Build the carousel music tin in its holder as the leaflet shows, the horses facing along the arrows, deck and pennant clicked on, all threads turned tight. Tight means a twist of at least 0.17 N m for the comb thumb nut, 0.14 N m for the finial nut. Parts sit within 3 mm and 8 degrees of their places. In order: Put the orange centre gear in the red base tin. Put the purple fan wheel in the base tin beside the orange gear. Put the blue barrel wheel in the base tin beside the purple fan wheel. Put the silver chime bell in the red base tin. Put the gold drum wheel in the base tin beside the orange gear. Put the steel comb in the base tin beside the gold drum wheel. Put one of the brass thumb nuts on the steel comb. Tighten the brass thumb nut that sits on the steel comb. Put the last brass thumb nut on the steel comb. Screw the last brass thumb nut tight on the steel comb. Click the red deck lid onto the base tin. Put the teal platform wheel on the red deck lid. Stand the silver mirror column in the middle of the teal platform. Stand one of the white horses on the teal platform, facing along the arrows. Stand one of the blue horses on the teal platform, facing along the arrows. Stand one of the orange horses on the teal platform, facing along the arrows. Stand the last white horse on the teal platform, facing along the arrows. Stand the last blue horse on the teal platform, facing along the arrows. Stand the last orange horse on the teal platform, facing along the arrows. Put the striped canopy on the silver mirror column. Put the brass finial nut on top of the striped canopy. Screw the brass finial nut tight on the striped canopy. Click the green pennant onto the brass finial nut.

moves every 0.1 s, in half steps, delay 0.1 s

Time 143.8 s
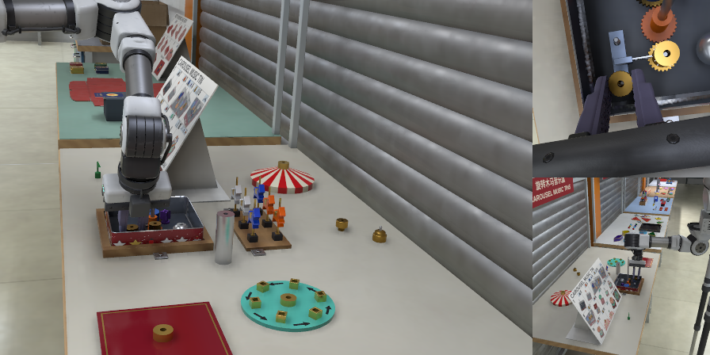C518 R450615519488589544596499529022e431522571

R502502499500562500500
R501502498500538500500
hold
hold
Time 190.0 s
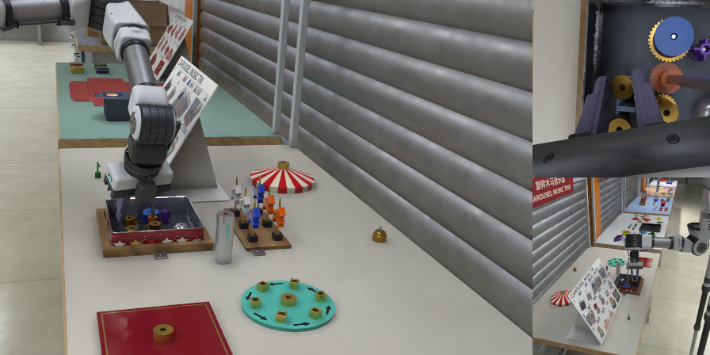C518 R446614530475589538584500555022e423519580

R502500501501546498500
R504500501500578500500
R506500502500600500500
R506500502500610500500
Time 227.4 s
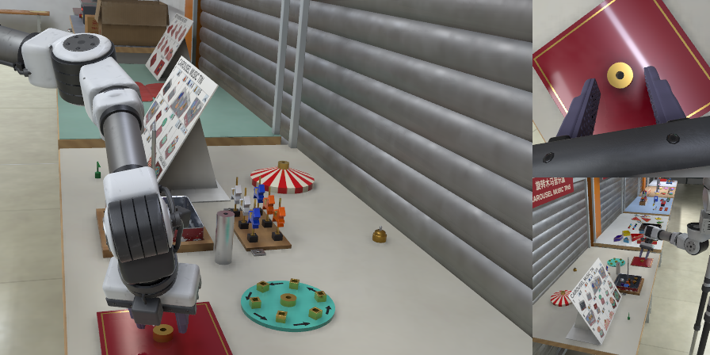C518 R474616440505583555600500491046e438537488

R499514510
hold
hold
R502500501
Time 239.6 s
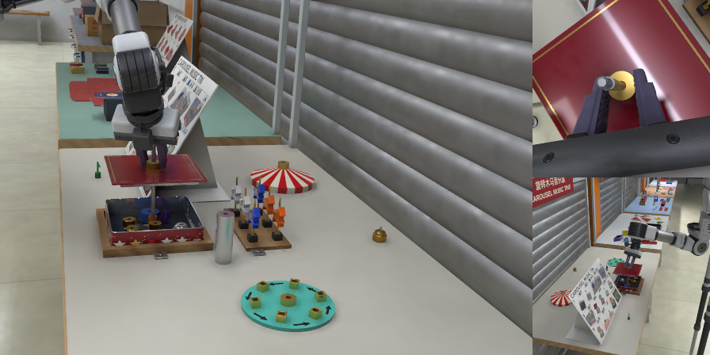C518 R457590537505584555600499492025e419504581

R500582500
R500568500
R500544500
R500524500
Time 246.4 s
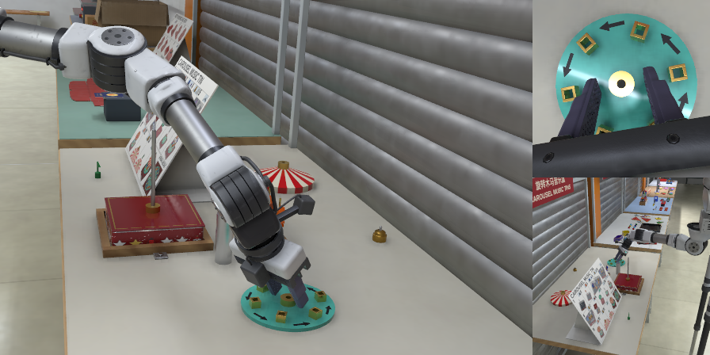C518 R520620472537584541574500433044e444536514

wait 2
R500500500500500500460
R500500500500500500460
R500500500500500500460
hold
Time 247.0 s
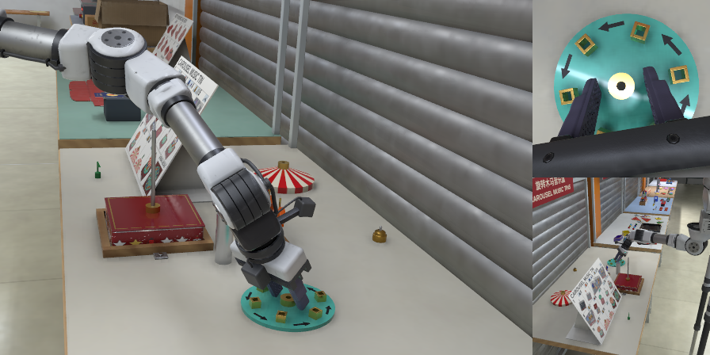C518 R520620472537584541574500433043e444537514

R500500500500500500471
hold
hold
hold
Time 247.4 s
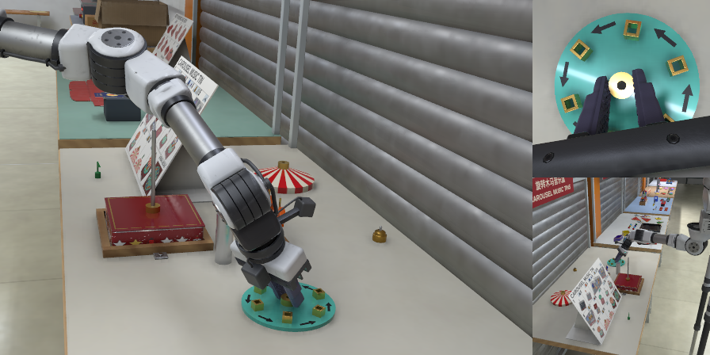C518 R520620473537584541574501432023e444537514

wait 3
R500490500
R497476503
R488454513
R475436522
R461420533502500499500
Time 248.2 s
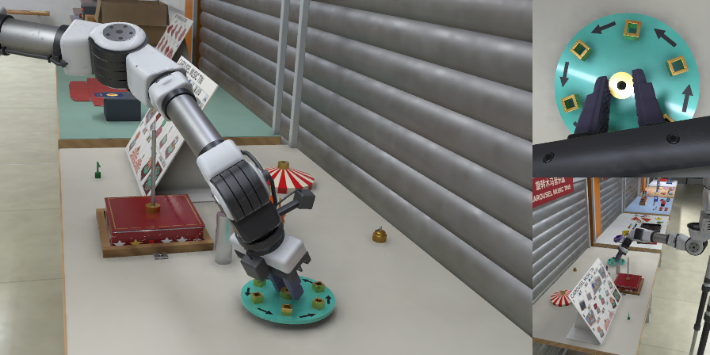C518 R519616473537584541574500433023e445533516

R450414542502498499500
R444414550502496499500
R442416558502494501500e485438581
R440422562502494501500
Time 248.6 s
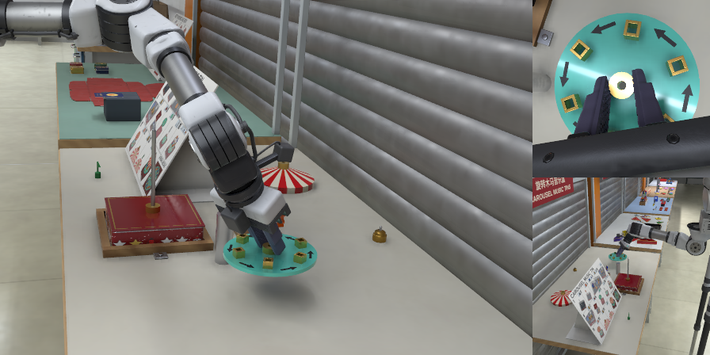C518 R511599481538583541574499433023e444519531

R440424564502494501500
R437428565502492501500
R434432568502490501500
R433436572500490500500
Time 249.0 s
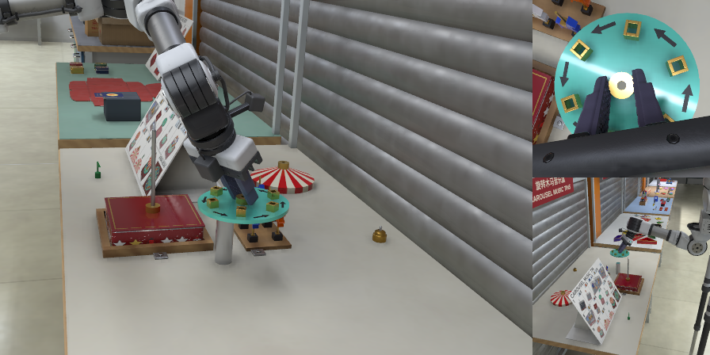C518 R499584493537582543577499436023e439507546

R433438574500490500500
R432440576500488500500e450456573
R430442576502488501500e450482579
R430446576502486501500e448492579
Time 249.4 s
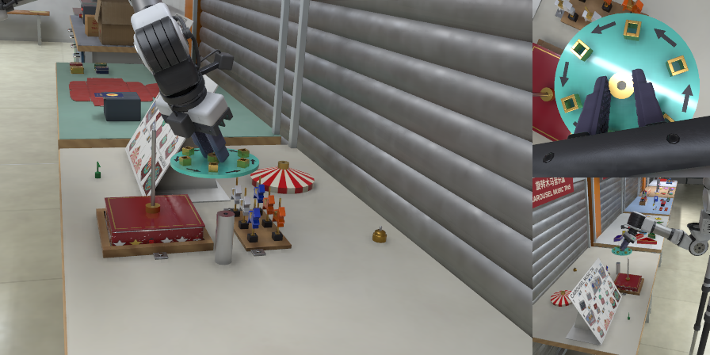C518 R486571508534582546581499441023e430497561

R428450577499484502500
R425454578499482502500
R422462575499480502500
R426482570498478501500
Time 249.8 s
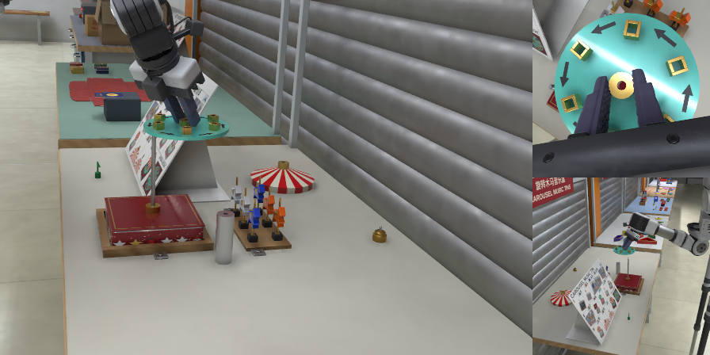C518 R472561523529582548586499450023e418493576

R432500562497476503500
R452514542497480503500
R472516523498488501500
R487510509500494500500
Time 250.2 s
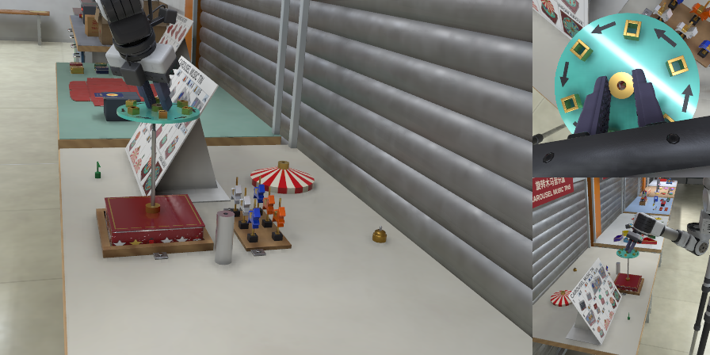C518 R459559536521584551593499463023e407490586

hold
R500500500
hold
hold
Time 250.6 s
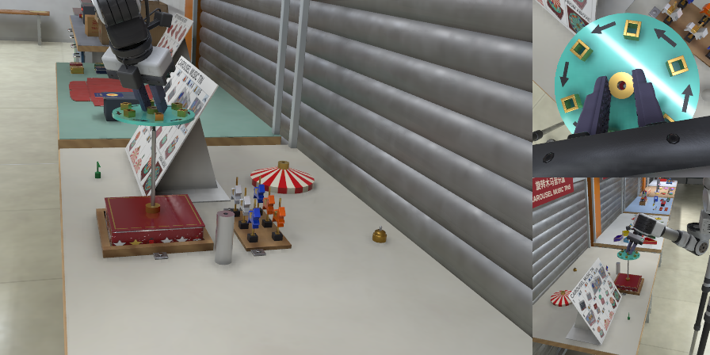C518 R457561537520584551594499465023e406491586

hold
R500502500
R500506500
R500512500
R498518499
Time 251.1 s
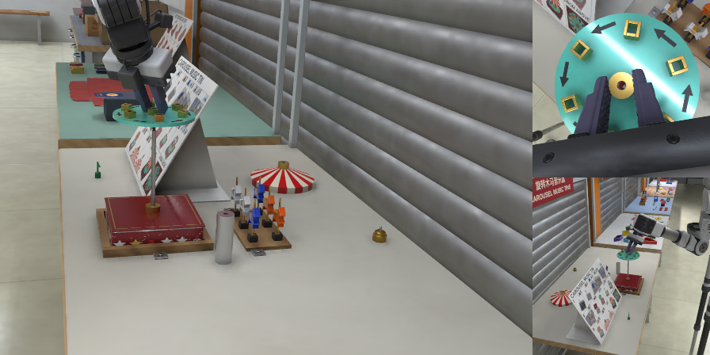C518 R457562537520584551594499465023e407492586

R498524499
R500528500
R500526500
R500524500
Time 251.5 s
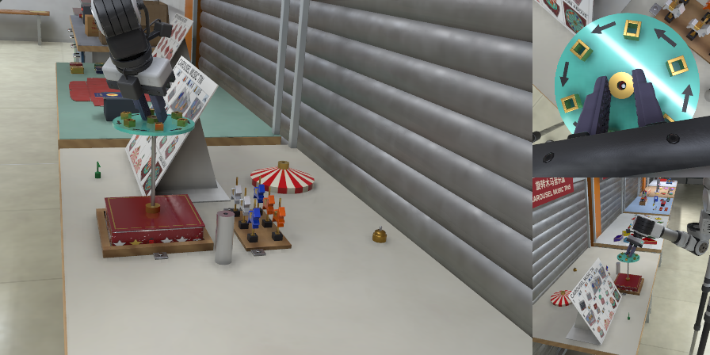C518 R457567537520584551594499465023e408494586

R500516500
R500516500
R500518500
R500518500497500503500
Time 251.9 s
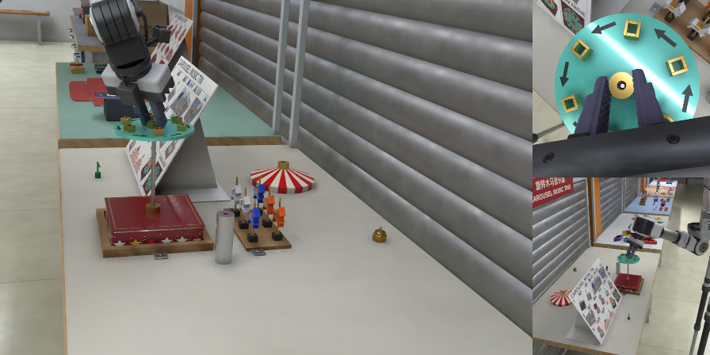C518 R457568537521583552594498465023e409494586

hold
hold
R500510500
R500504500
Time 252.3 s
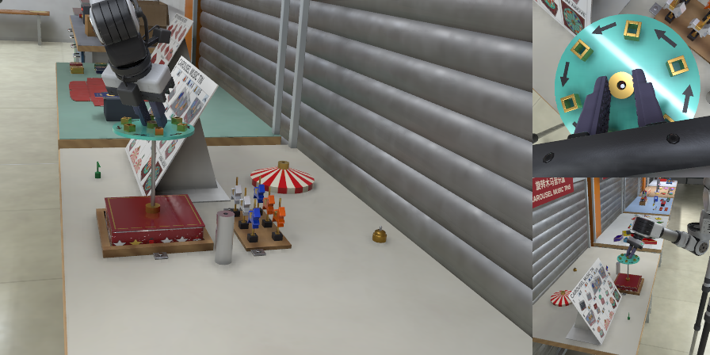C518 R457568537521583552594498465023e409494586

hold
R501502502
hold
R499498502
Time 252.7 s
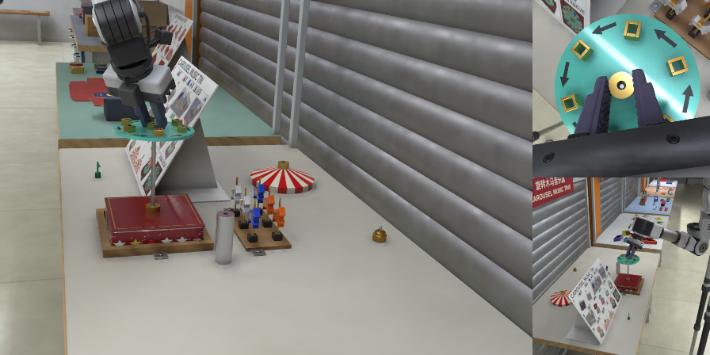C518 R457568537520584551594499465023e408494587

R498500501
R498500499
hold
R499500498
hold
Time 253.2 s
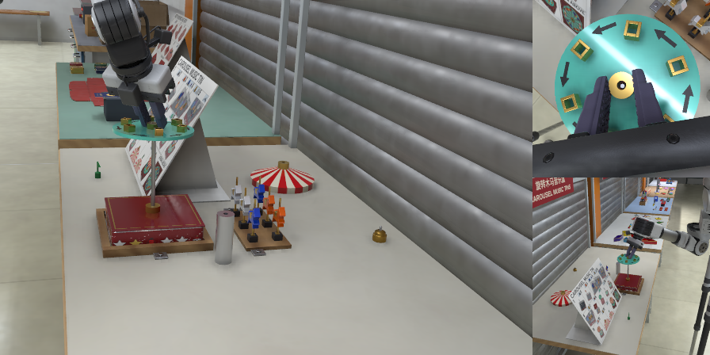C518 R457568537520584551594499465023e408494587

R501498498
hold
R502498499
hold
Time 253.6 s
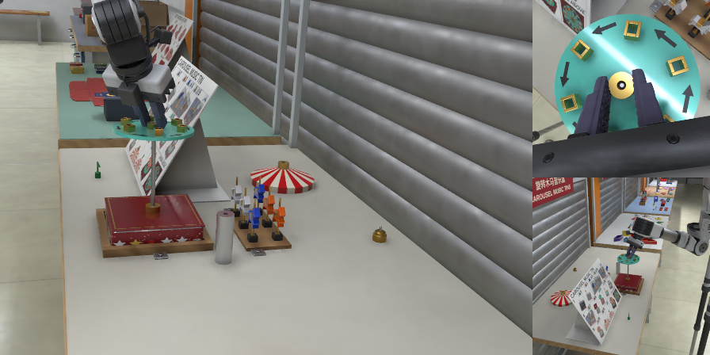C518 R457568537520584551594499465023e408494586

R502500501
R501500502
hold
hold
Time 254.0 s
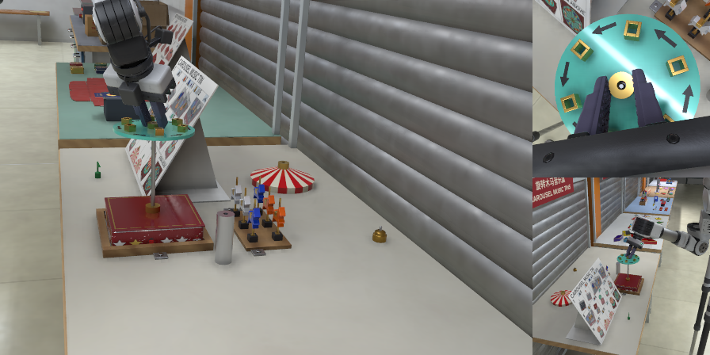C518 R457568537519584551594499465023e408494586

R498500499
R498502499
R500504500
hold
hold
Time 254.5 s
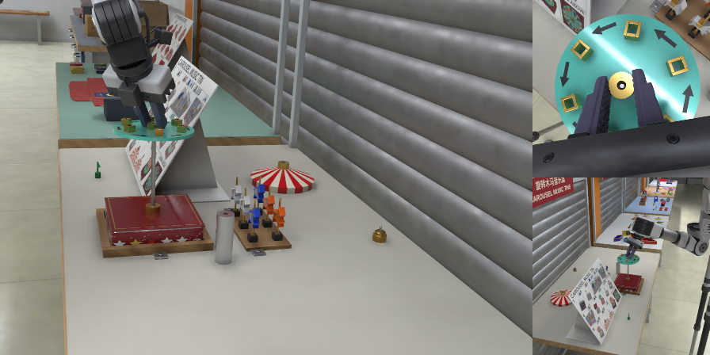C518 R457568537520584551594499465023e408494587

hold
R498502499502500499500
R498504499
R500506500504500499500
R500506500504500499500
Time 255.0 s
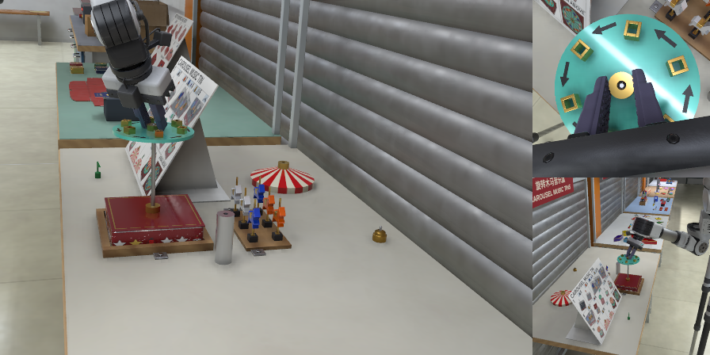C518 R457569537520583552594499465023e409494586

R500504500
hold
hold
R500512500
